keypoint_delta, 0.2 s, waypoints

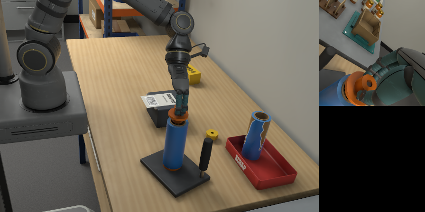R 92 494 769, 1 100 0, 2 0 -100, 20, tips 12 22 105, 19 55 106, 5 54 105. Base. Camera 707, 4 54 84, 100 -8 0

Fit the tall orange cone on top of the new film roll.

R500516500500500485499500515t501514497i499492498m500495498 B500500500
